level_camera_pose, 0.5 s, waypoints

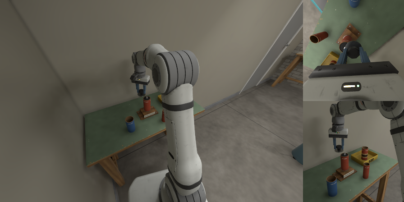R -71 404 590, -1 100 1, -96 -1 29, 37. Base. Camera 624, 0 64 77, 100 0 0
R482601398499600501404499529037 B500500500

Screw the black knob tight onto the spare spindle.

R491605398500600501400500496027
